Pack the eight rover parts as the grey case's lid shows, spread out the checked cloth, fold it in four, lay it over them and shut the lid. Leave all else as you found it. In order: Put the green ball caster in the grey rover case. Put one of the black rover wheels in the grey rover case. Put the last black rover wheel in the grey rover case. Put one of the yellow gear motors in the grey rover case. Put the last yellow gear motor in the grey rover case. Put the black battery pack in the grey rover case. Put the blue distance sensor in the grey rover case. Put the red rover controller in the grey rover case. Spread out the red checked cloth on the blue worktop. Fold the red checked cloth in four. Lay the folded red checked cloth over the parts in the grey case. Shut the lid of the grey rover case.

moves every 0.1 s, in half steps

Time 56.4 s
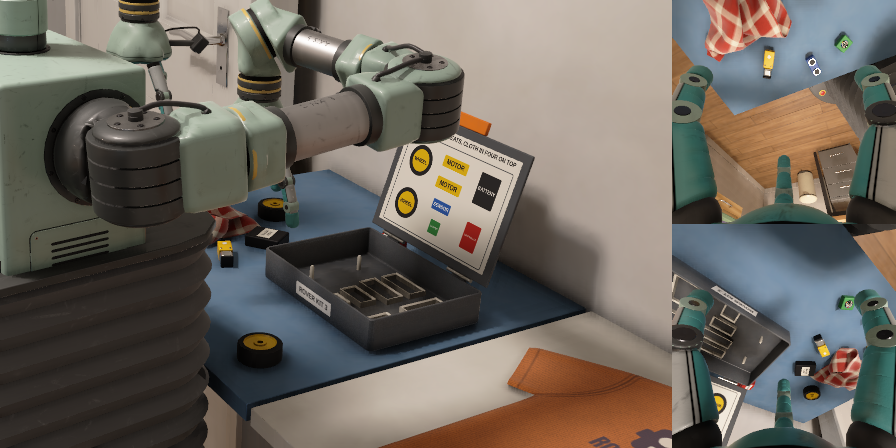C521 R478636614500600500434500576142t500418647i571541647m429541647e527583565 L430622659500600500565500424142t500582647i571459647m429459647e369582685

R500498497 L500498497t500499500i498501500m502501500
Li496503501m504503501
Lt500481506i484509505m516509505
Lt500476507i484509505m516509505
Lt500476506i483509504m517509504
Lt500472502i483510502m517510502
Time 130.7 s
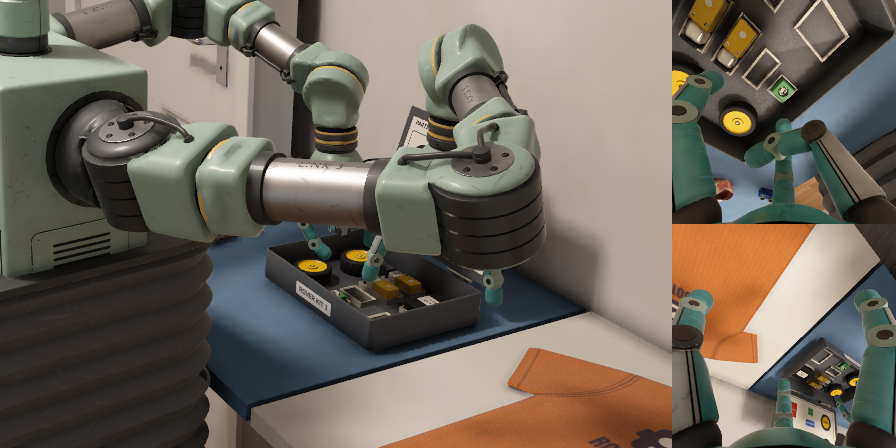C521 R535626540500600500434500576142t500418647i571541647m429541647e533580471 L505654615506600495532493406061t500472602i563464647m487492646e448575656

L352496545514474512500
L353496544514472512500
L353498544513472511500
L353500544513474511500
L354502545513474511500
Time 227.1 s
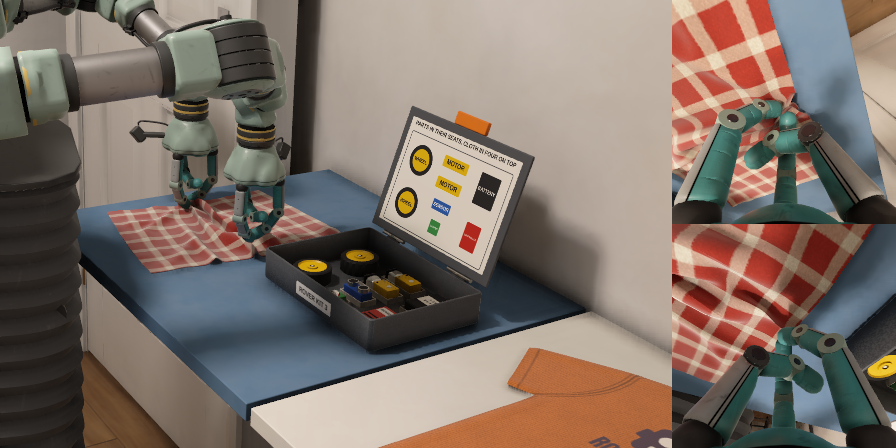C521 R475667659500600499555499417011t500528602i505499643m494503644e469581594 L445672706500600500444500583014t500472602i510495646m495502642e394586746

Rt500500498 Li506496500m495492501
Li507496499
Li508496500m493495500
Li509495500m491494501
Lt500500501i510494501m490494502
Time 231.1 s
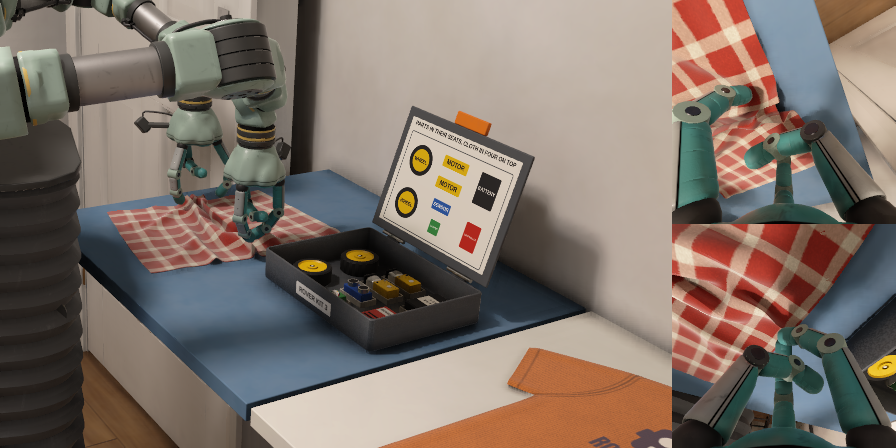C521 R475667659500600499555499417011t500528602i505499643m494503644e470581594 L446669711501600500445500584062t500471602i539478647m462478647e391585747

Rt500499498 L499516498
L499522498
L499524498
hold
L498508497
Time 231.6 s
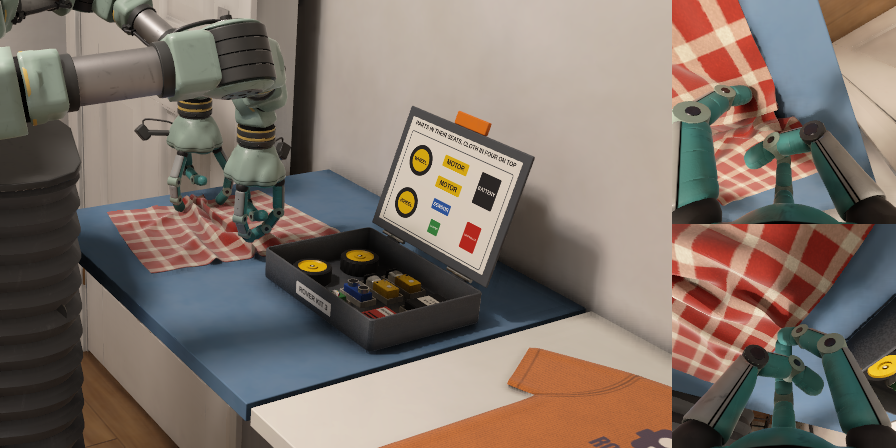C521 R475667659500600499555499417010t500527600i505499643m494503644e470581594 L446673711501600500445500584063t500471602i539478647m462478647e391587747

Rt500500501
Rt500501501
Rt500501502
Rt500501502 L499500498
hold
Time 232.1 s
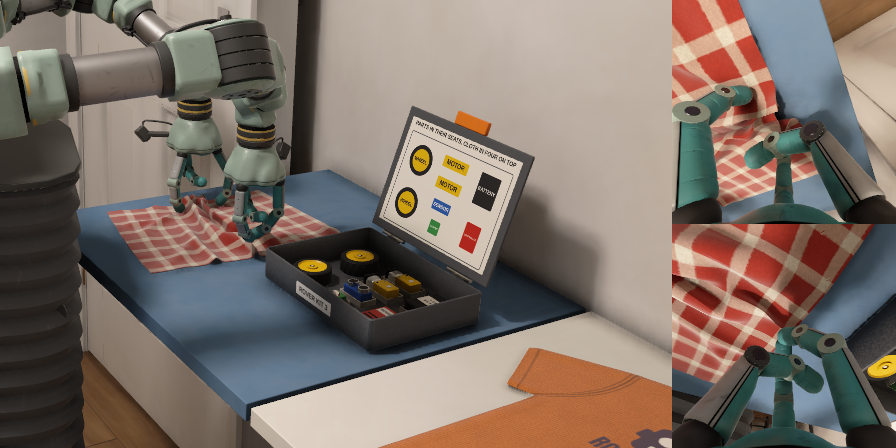C521 R475667659500600499555499417011t500529602i505499643m494503644e470581594 L446673711501600500445501584062t500471602i539478646m462478647e391587747

Rt500499498
L499502498
hold
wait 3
Rt500501501
Rt500501502
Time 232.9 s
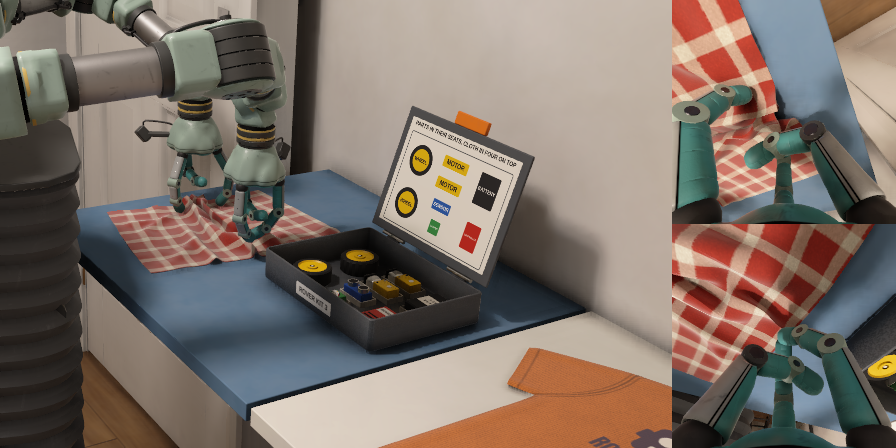C521 R475667659500600499555499417010t500528600i505499643m494503644e469581594 L446673711501600499445501584062t500471602i539478646m462478647e391587747

Rt500501502 Li510494500m490494500
Li514492500m485492500
Rt500499498 Li511493501m488494501
Lm491495501
Li508495501m494497501
Lm494496501
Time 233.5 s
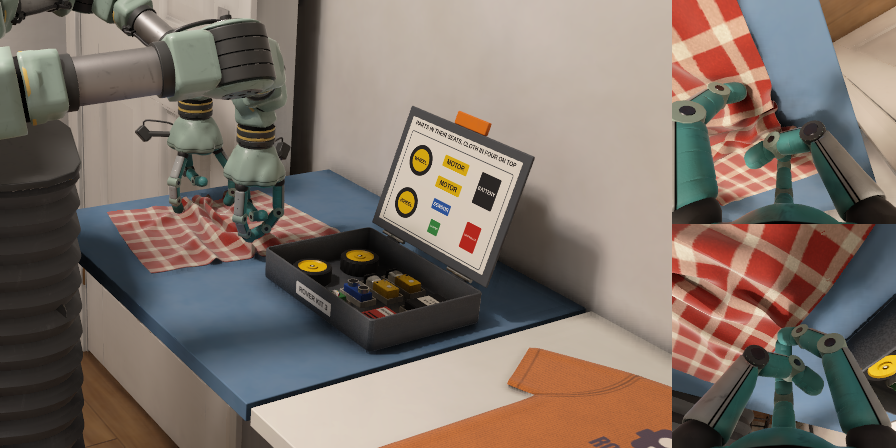C521 R475667659500600499555499417010t500527600i505499643m494503644e470581594 L447673712501600500445501584076t500471602i544475647m449471648e391587747

Li508495501m494496500
Rt500500501 Li508495501m493496500
Rt500501501 Lm493496500
Rt500501502 Li508495500m494497500
Rt500501502 Li508494500m495497500
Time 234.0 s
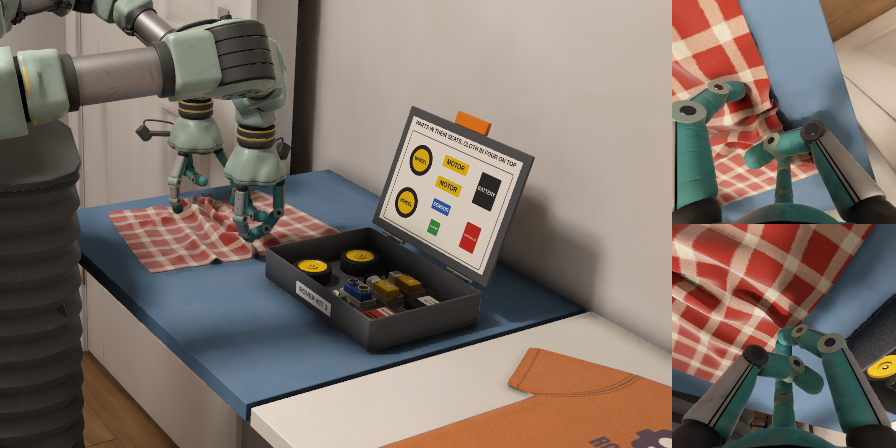C521 R475667659500600499555499417011t500528601i505499643m494503644e470581594 L447673712501600499445501583084t500471602i546475647m440465648e391587747

Lm495497499
Rt500499498 Lm495497499
Lm495497500
Lt500500499m496498500
Lt500501497m496498499
Lm496498499
Rt500500501 L496498495t500501498m496498499
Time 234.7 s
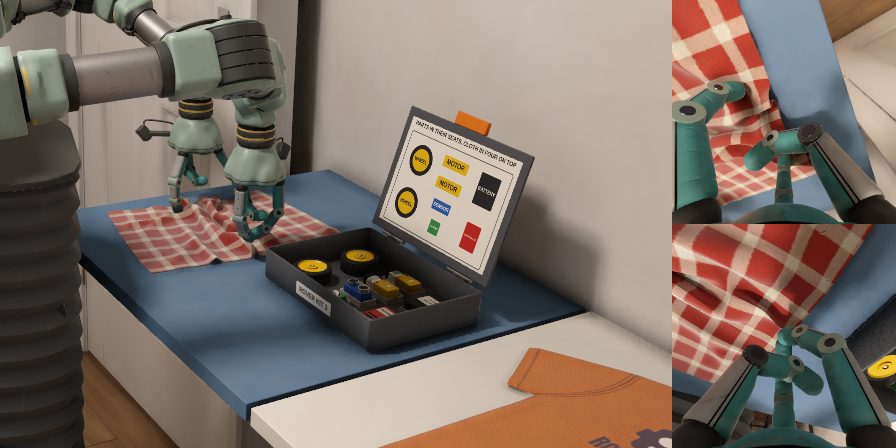C521 R475667659500600499555499417010t500527600i505499643m494503644e470581594 L447673712501600499445501584090t500472600i546474647m432461647e391587747

Rt500501501 L496480495t500501498
Rt500501502 L496456495502502499500
Rt500501502 L496430498501512492500i507496501
L497416502499526486500t500500501i505497501
Rt500499498 L495430504499546476500i505497501e447470516
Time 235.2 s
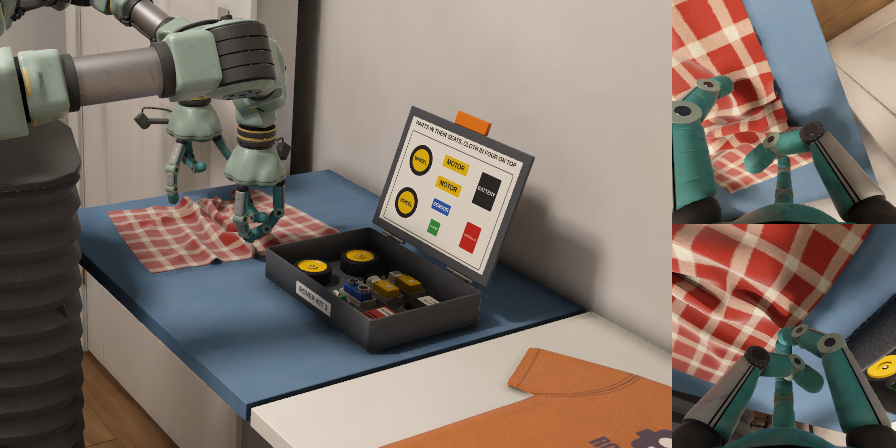C521 R475667659500600499555499417011t500528602i505499643m494503644e470581594 L446666711503600499449502586100t500473598i556467648m429459647e388583748

L498452507498562467500i506497500e434488521
L496472508497574462500t500499502i506497500e425504523
L497484510496580458500t500499501i506497500e416520524
L497488510496582458500t500500498i506497499e411524524
L497488510495582456500t500501497i506497499e414526518
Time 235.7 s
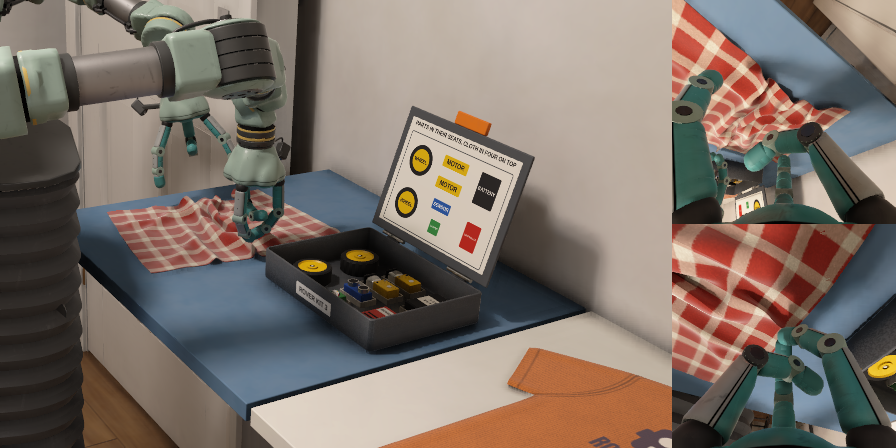C521 R475667659500600499555499417010t500527600i505499643m494503644e470581594 L447659713524597491493511599107t500472600i565463648m429459647e374583753

Rt500501501 L497488510495580456500i506496498
Rt500501502 L497486510495580456500i505497499
Rt500501502 L500486510497580455500
L500488510497580455500
Rt500499498 L501488512497580455500
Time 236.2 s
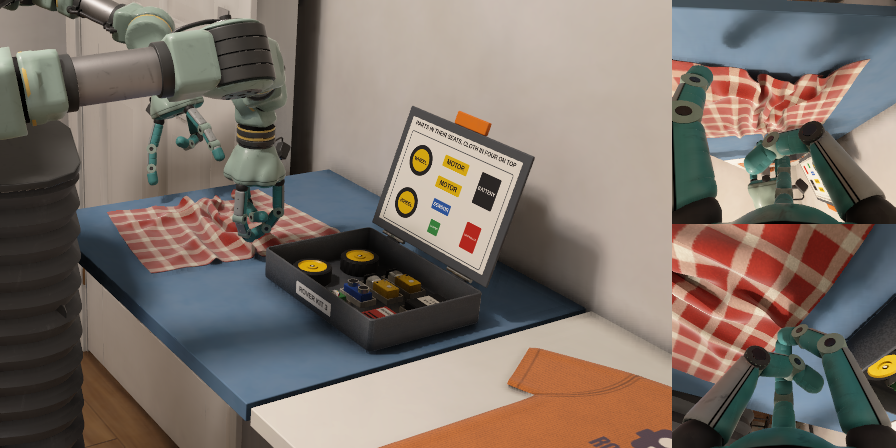C521 R475667659500600499555499417011t500528602i505499643m494503644e470582594 L447657714539587470546509588111t500473597i571459647m429459647e360588755

L501488512497580455500t500500501
L502488513496578458500
L503490510498574460500t500499502
L502490509497562465500
Rt500500501 L501492504497550472500t500499502
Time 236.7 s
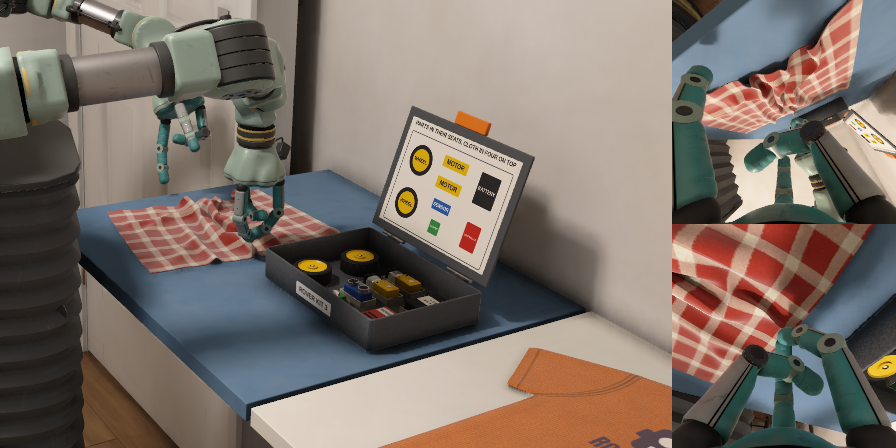C521 R475667659500600499555499417010t500527600i505499643m494503644e470582594 L448656716540575448583495556112t500472599i571459647m429459647e356592755

Rt500501501 L501492502499532481500t500500501
Rt500501502 L499494498t500501498
Rt500501502
Lt500501497
Rt500499498
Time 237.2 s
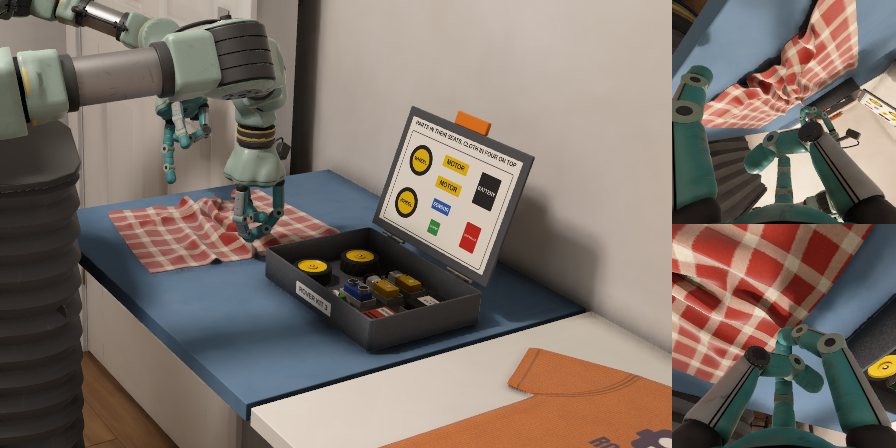C521 R475667659500600499555499417011t500528602i505499643m494503644e470582594 L448655717539571442589488544111t500473597i571459647m429459647e357593755

hold
Li500500499m502501500
Lt500500501i493504502
Li484510505
Lt500500502i484510505m503502500
Rt500501501 Lt500499502i483510504
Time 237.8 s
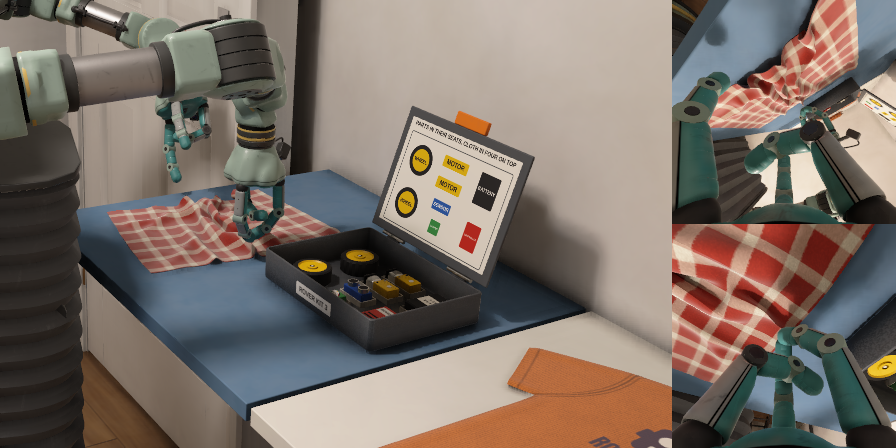C521 R475667659500600499555499417010t500527600i505499643m494503644e470582594 L448655717539571442589488544097t500473598i557468651m433461647e357593755

Rt500501502 Li483509502
Rt500501502 Lt500499502i483509502
Lt500500501i483509500
Rt500499498 Lt500501498i484510499
Li484510498
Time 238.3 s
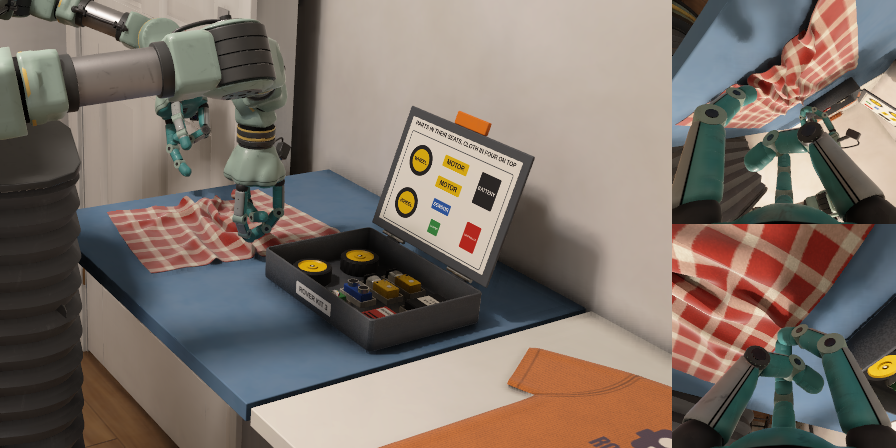C521 R475667659500600499555499417011t500528601i505499643m494503644e470582594 L448655717539571442589488544078t500473599i532481652m434462647e357593755

Li486509498
Lt500500499i487507498
Li487507497
Rt500500501 Li488507497
Rt500501501 Li488507496
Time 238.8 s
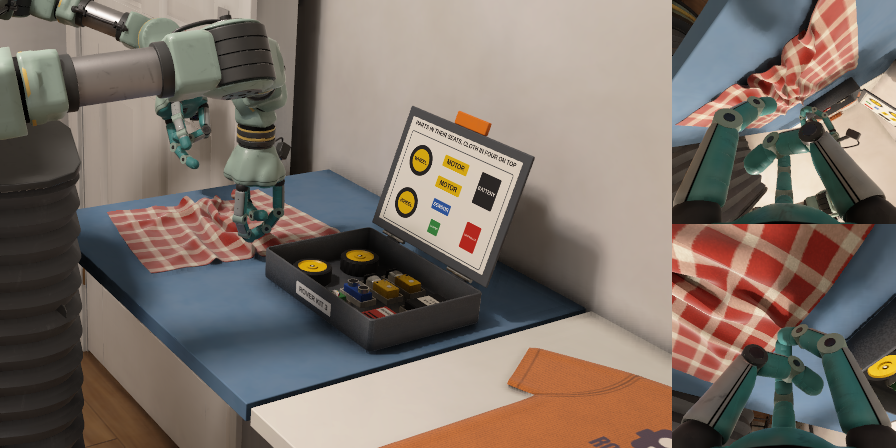C521 R475667659500600499555499417010t500527600i505499643m494503644e470582594 L448655717539571442589488544063t500473597i513492649m434462647e357593755

Rt500501502 L499500496t500500501
Rt500501502 L499520496
L499542496t500500502
Rt500499498 L499566496
L499576496t500499502e526520498
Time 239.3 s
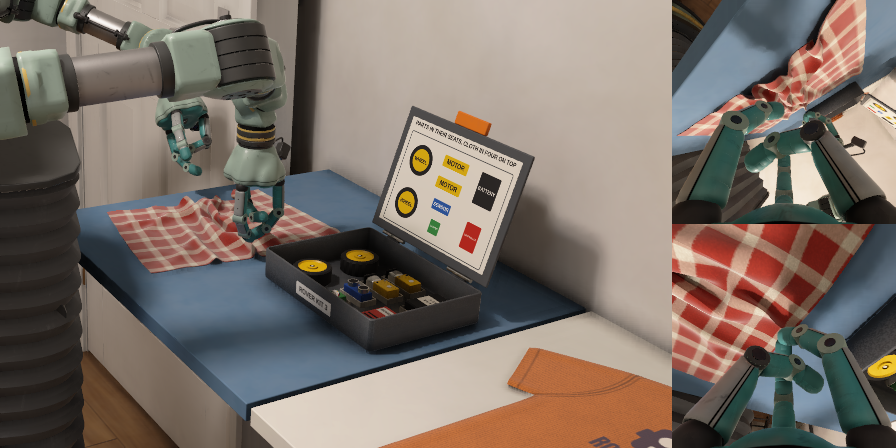C521 R475667659500600499555499417011t500528601i505499643m494503644e470582594 L448661716539571442589488544058t500473599i507496646m434462647e358595755

L501576492503500500500t500499502
L505568486t500499502
L509546481t500499502
L511526477
Rt500501501 L512508476t500500501
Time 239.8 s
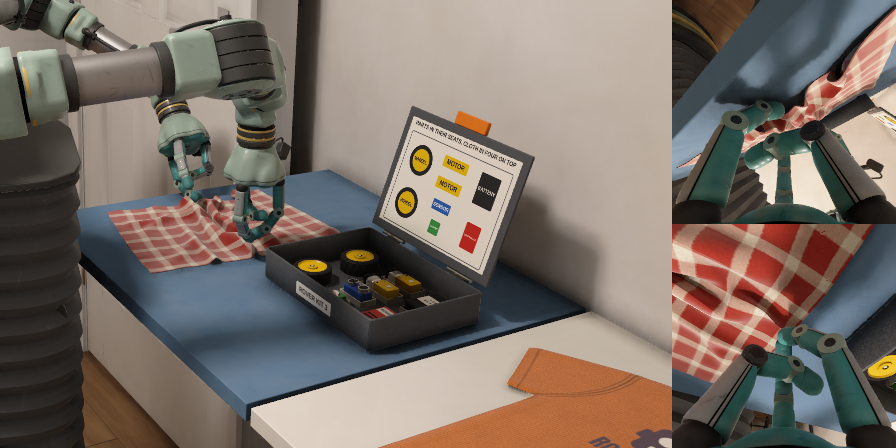C521 R475667659500600499555499417010t500527600i505499643m494503644e470582594 L449672714538572442589488544059t500471602i507496646m434462647e363598755

Rt500501502 L512500476
Rt500501502 L512498476
L512496476i501499501
Rt500499498 L509494476
L511490477i501499502
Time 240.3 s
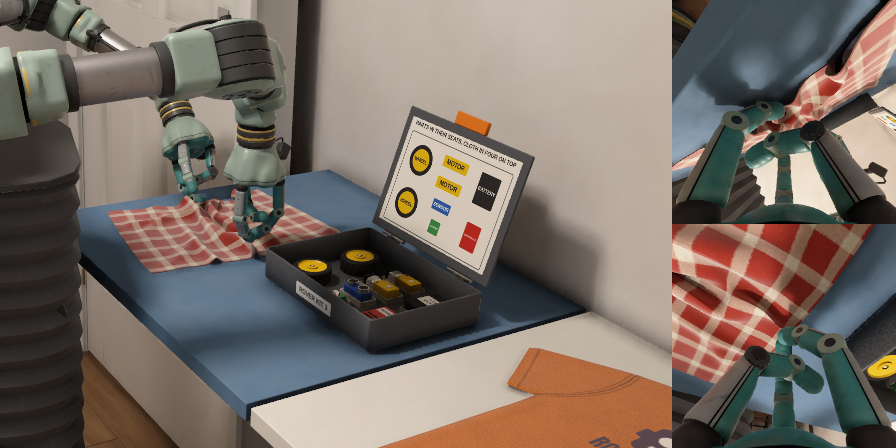C521 R475667659500600499555499417010t500528601i505499643m494503644e470582594 L452672710538572442589488544059t500472603i507496647m434462647e366598754

L507484480i501499502
L506476481i500500501
L502470486i499500499
Rt500500501 L500468490
Rt500501501 Li499501499
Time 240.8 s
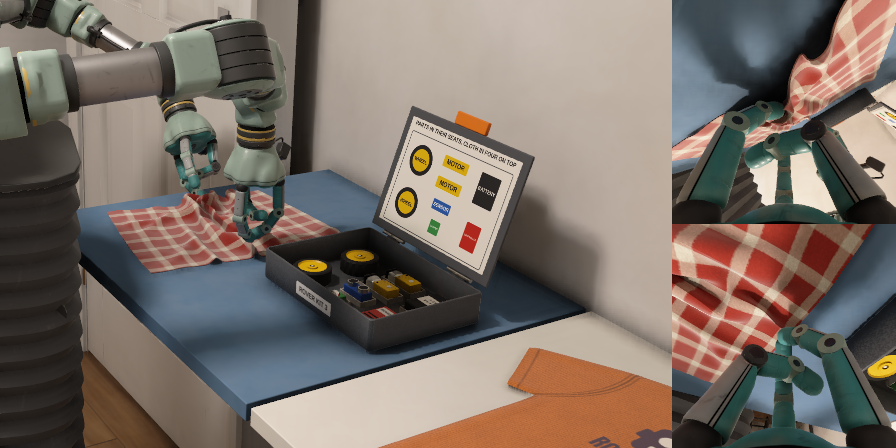C521 R475667659500600499555499417010t500527600i505499643m494503644e470582594 L453668708538572442589488544059t500472603i507496647m434462647e367597754

Rt500501502 L498484494
Rt500501502
hold
Rt500499498
hold
Li497502497m505502500
Lm516509504
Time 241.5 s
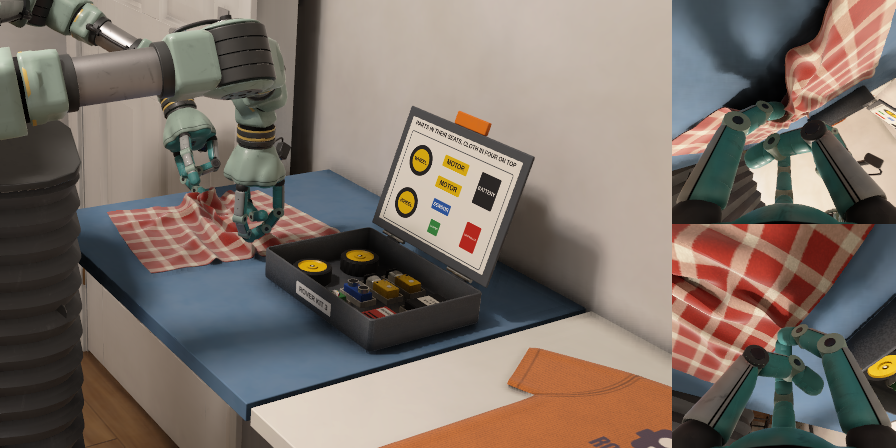C521 R475667659500600499555499417010t500527600i505499643m494503644e470582594 L453667707538572442589488544058t500472603i506497647m435463647e367596754

Lm516509504
Rt500501501 Li499500499m516510503
Lm516510501
Rt500501502 Lm516509500
Rt500500502 Lm516509499
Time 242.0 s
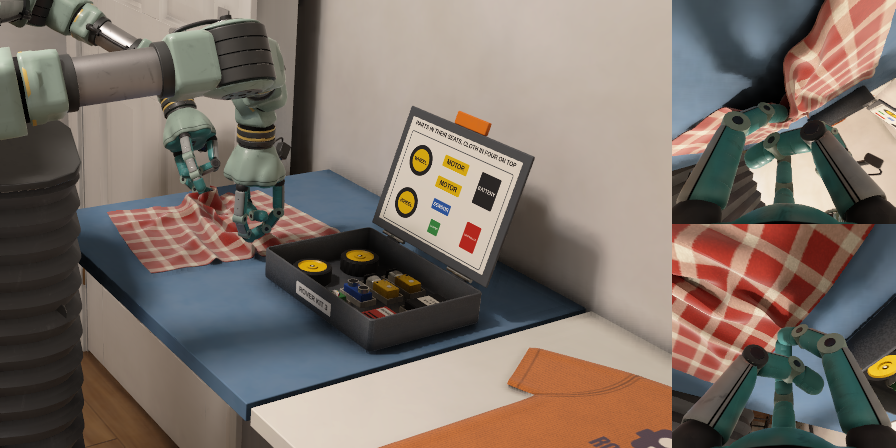C521 R475667659500600499555499417011t500528601i505499643m494503644e470582594 L453667707538572442589488544037t500472603i504498644m459477651e367596754

Lm516509498
Rt500499498 Lm515508497
Lm513508497
Lm512507498
Lm511506498
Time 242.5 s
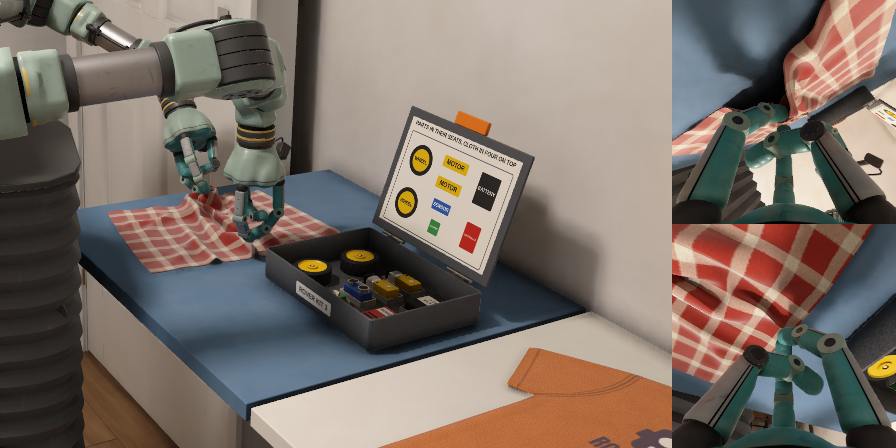C521 R475667659500600499555499417010t500527600i505499643m494503644e470582594 L453667707538572442589488544021t500472603i504498644m480488647e367596754

Lm511506498
Lm511506497
Rt500501501 Lm511506496
Rt500501502 Lt500500498m510506495
Rt500501502 Lt500501497
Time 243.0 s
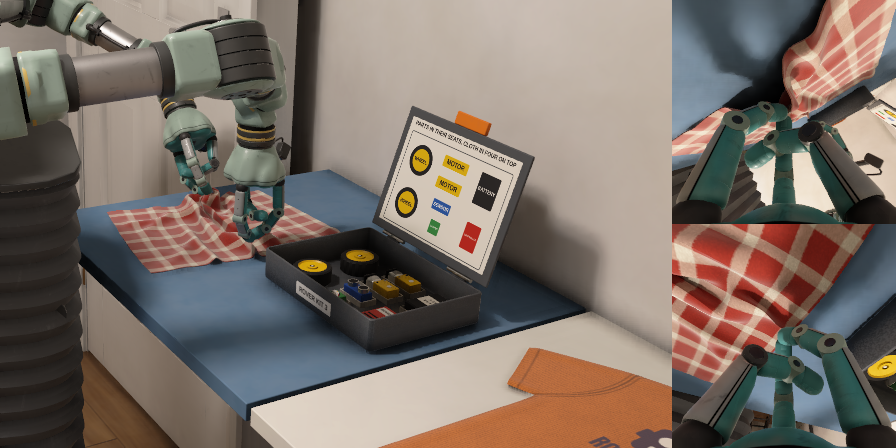C521 R475667659500600499555499417011t500528601i505499643m494503644e470582594 L453667707538572442589488544012t500472602i505498644m493496645e367596754

hold
Rt500499498
L499494498
L499482498t500499501m505502498
L499466498t500499502
L499454498t500499502
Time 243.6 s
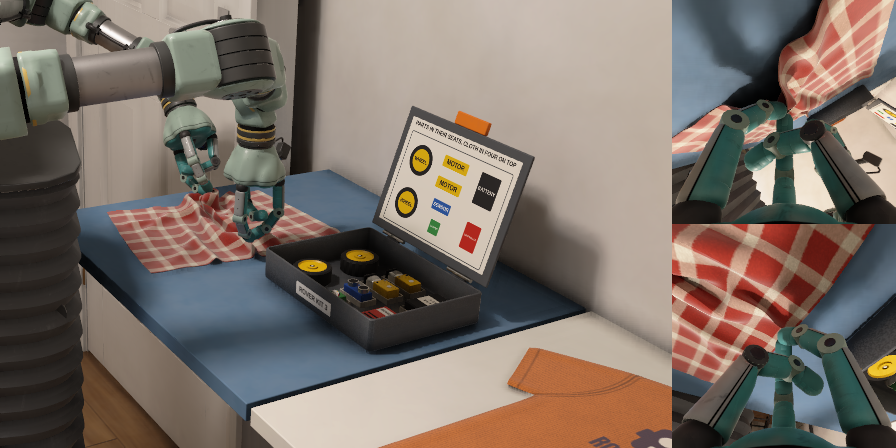C521 R475667659500600499555499417010t500527600i505499643m494503644e470582594 L453666707538572442589488544011t500472601i507498645m495498644e366596754

Rt500500501 L498452497
Rt500501501 L498462497t500501499
Rt500501502 Lt500501498
Rt500501502
hold
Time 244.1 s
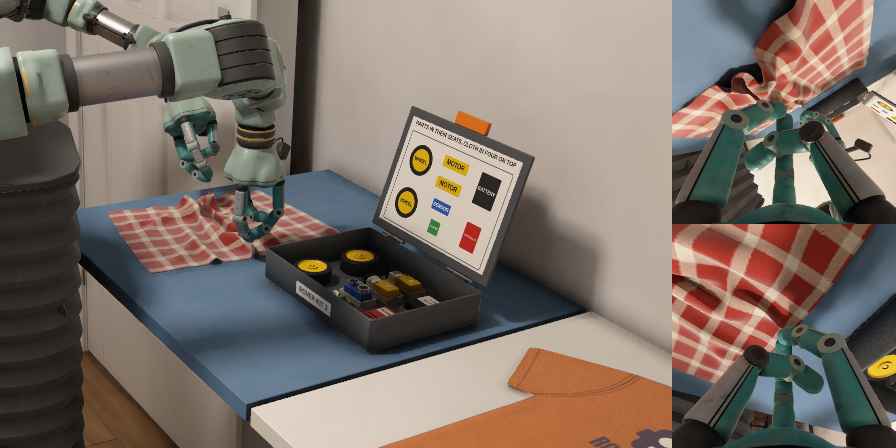C521 R475667659500600499555499417011t500528602i505499643m494503644e470582594 L453660707538572442589488544011t500472600i507498645m495498644e365593755

Rt500499498
hold
Lt500500501i500498501m491494502
Lt500499502m494495500
Lt500499502m489493504
Lm485491506
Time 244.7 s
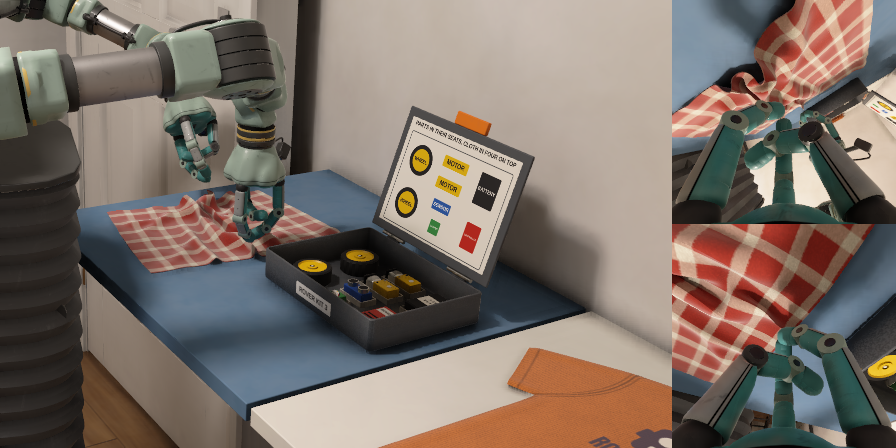C521 R475667659500600499555499417010t500527600i505499643m494503644e470582594 L453660707538572442589488544019t500472602i507496646m486492646e365593755

Rt500501501 Lt500500498m485491505
Rt500501502 Lm484491504
Rt500501502 Lt500501498m484491503
Lm484491502
Rt500500498 Lm483491500
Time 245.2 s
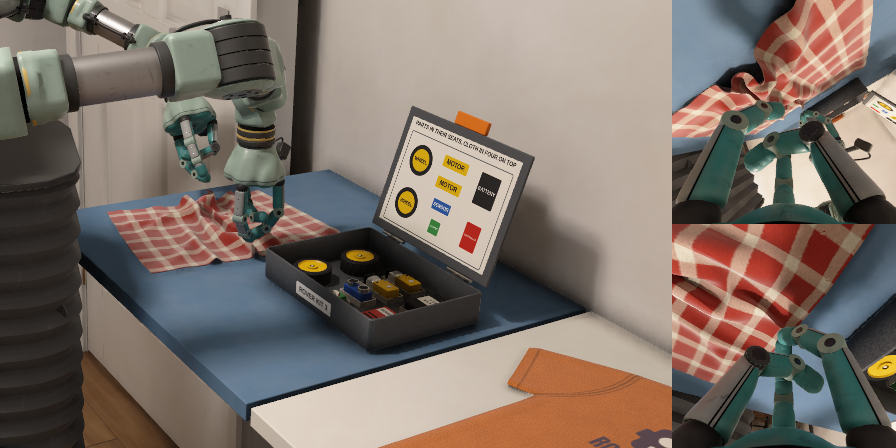C521 R475667659500600499555499417011t500528602i505499643m494503644e470582594 L453660707538572442589488544037t500472599i507496646m463478652e365593755

Rt500499498 Lt500500501m483490500
Lm484491498
Lt500499502m485491497
Lt500499502m488493496
Lm488493496
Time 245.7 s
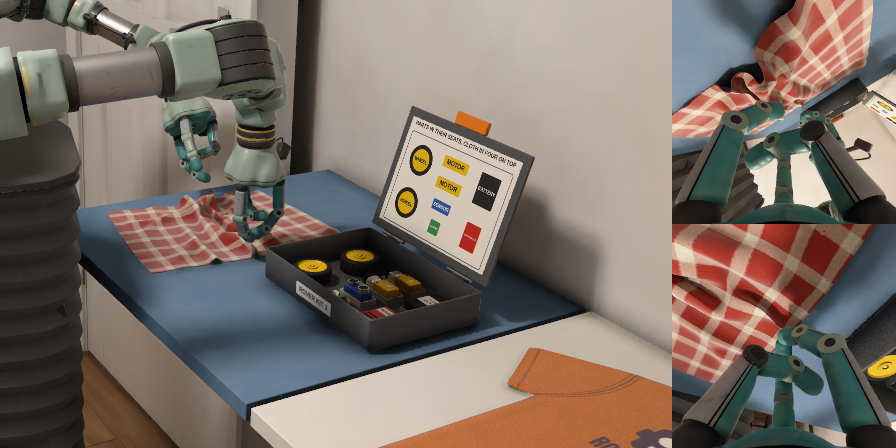C521 R475667659500600499555499417010t500527600i505499643m494503644e470582594 L453660707538572442589488544054t500471602i507496646m441466649e365593755

Rt500501501 Lt500500501
Rt500501502 L497498500500502500500m495497498
Rt500501502 L492500513502510499500
L483506530503522498500
Rt500499498 L475514543503530498500
